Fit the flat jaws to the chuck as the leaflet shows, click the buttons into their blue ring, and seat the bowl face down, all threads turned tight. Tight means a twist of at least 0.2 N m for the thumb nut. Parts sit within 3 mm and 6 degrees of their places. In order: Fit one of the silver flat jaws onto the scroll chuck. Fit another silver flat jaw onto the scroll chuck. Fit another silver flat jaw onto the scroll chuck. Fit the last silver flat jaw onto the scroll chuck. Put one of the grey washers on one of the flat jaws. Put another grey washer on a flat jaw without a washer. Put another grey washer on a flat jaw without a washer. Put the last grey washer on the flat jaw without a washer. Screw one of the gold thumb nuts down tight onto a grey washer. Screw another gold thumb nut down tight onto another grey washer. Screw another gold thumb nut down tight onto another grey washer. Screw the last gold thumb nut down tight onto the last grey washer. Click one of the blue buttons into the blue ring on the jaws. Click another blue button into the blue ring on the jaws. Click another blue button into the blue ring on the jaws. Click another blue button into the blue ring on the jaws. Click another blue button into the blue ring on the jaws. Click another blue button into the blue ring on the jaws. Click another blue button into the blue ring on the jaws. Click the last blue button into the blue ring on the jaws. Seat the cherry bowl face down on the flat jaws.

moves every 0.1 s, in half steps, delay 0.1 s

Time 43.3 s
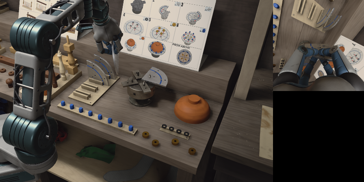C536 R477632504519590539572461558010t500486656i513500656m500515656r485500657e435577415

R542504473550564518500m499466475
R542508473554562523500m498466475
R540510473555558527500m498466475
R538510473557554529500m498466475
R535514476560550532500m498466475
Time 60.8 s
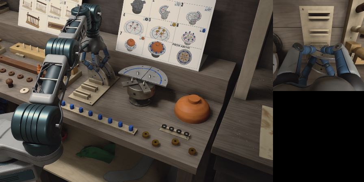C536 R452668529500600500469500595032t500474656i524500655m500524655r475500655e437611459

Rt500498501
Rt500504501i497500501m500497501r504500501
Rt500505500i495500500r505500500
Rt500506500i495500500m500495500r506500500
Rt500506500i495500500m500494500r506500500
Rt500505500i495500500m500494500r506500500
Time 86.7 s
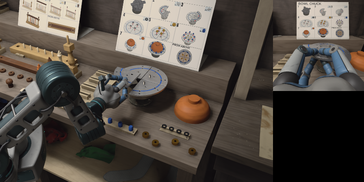C536 R485658482546501589562571467009t500486656i514500657m500514657r486500657e448602400

hold
hold
hold
R500500500502500498500
R502506500
R502510502504500499500e494520501
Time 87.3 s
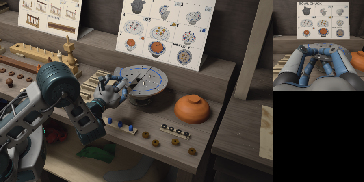C536 R485658482546500589563571468009t500486656i514500657m500514657r486500657e448603400

R502510502e490522497
R500510500502502500500e490516499
R500510498502502500500e494516499
R500512500e494514501
R500512500e494514499
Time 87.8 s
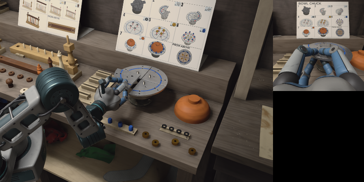C536 R485661483546498589563571468009t500486656i514500657m500514657r486500657e447607400

R498510500e492510499
R498512500e492512499
R500510500e494512499
R500510500e496512499
R500512500t500521487m501466475r534500474e494512499
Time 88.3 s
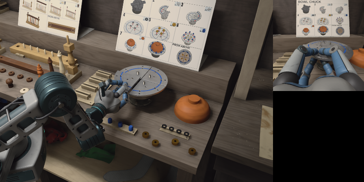C536 R485664483546498589563571469009t500486656i514500657m500514657r486500657e445611399

R500510500
R500508500
hold
hold
hold
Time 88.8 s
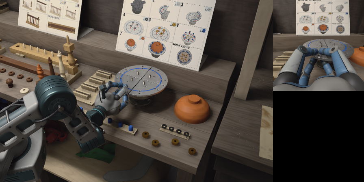C536 R485667483546498589563571469009t500486656i514500657m500514657r486500657e445613399

R500500500500500500500t500512494i480500488m501480488r520500488
Rt500501499i498500499m500498499r502500499
Rt500498500i502500500m500502500r498500500
Rt500496500i504500500m500504500r496500500
Rt500491500i509500500m500510500r491500500
Rt500489500i511500500m500512500r489500500
Rr490500500
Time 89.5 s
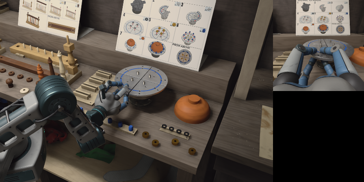C536 R485667483546498589563571469024t500478657i521500657m500521657r479500657e445613399

Rt500497500i504500500m500504500r495500500
R497500494r499500500
R492500485m500499500
R485500474t500500501
R482500465
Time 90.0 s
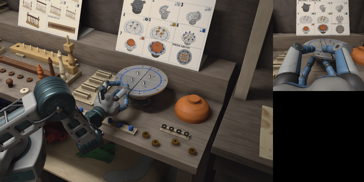C536 R484667481547498589563571468035t500473657i527500657m500527657r473500657e444613398

R482500465e477504473
R483498472e475502477
R488498480e480506481
hold
hold
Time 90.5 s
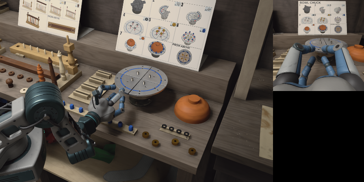C536 R480667473547498588563571468035t500473658i527500657m500527657r473500657e439614393

R500498500
hold
R500498498t500502499i498500500m500498500r502500500
R502480498496500498500t500505498i494500498m500494498r505500498
R506458497489500493500t500502500i498500500m500498500r502500500
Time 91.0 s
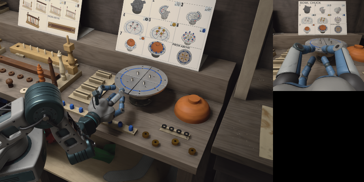C536 R480666473546498589563571468034t500474657i527500657m500526657r474500657e439614392

R517442494473498478500t500504498i493500497m500493497r507500497
R528440489456496464500t500499501i501500501m500502501r499500501
R535452482443494454500m500502501
R539468479438492448500
R541484479434486447500
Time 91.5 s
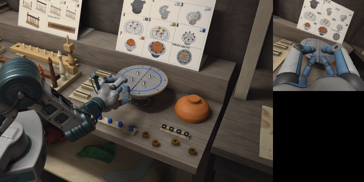C536 R486653471545515588580536453030t500475657i524500657m500524657r476500657e430593387

R541492481431482453500
R541498481429476457500e469468492
R540502483428472461500e484480500
R540508483430466463500e504486502
R540512483432460467500e519494506
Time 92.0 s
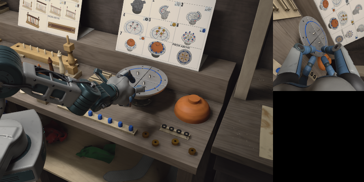C536 R497653466540548578591472470031t500475657i525500657m500525657r475500657e422582384

R542516483434456467500
R540518483437452470500
R540522485439446472500
R540524483441442474500
R540526485444438479500
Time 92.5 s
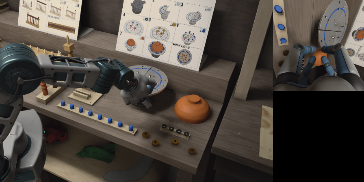C536 R507659460529577557577446533031t500475657i525500657m500525657r475500657e431583387

R540530485446436481500
R542534485447434485500
R540536485451430490500e571538543
R540540487452428496500e572546550
R540544485456428498500
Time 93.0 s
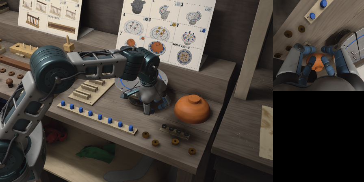C536 R518667455515594530531467589031t500475657i525500657m500525657r475500657e448589397

R540548487459428503500
R538554487463430505500
R530558490471442506500
R521560495479460505500
R511556495488478502500
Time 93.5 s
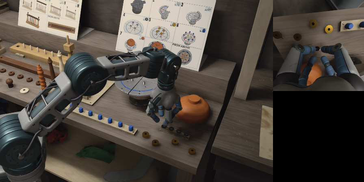C536 R527680451501600504474497597031t500475657i525500657m500525657r475500657e465601410

R504548499
R500530498
R498512500
hold
hold
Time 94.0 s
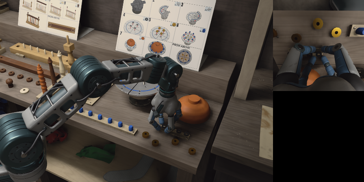C536 R527688451500600500468500595031t500475657i525500657m500525657r475500657e468606414

hold
Rt500505500i495500500m500495500r504500500
hold
Rt500505500r504500500
Rt500505500i495500500m500495500r504500500
Rt500505500i495500500m500495500r504500500
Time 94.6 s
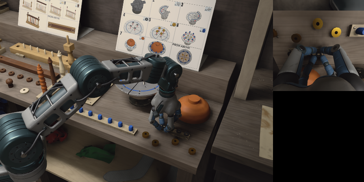C536 R527688451500600500469500595021t500480657i520500657m500520657r479500657e468605414

Rt500505500i501500500m500495500r504500500
Rt500500499i501500499m500500499r502500500
Rt500504498i493500497m500493497r505500498
Rt500508496i487500495m500487494r510500495
Rm500488494
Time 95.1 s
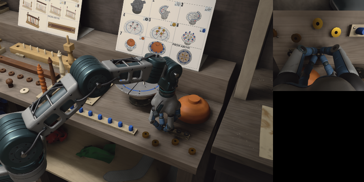C536 R527688451500600500469500595017t500482658i518500657m500519658r482500657e468605414

R500492500i490500496
R500474500m500488494
R499446506i492500496m500489495e494490499
R496418514
R493402527i491500496r510500495
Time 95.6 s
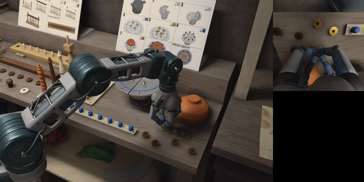C536 R527680452500600500469500595015t500484657i516500657m500518657r482500657e467604414

R490400549t500508496i490500495m500487494r512500494
R483408570t500509496i488500494m499486493r513500493
R479420588500500500500t500509495i487500493m499485492r514500492
R474436597504500497500m499485492r514500493e495464556
R472452607509500491500m499485492r513500493
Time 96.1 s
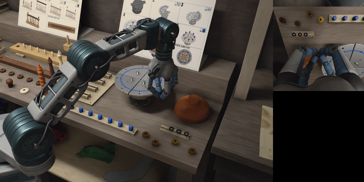C536 R523657468501600501469499595014t500484657i516500657m500517657r483500656e466597422

R470466611511500489500t500506498i492500496m499489495r509500496
R469480615m499489495
R474502608502500500500t500506497i491500495m499489494
R480526592491500509500i492500496m499489495
R486538563488500513500t500507496i490500495m499488494r511500494e516524583
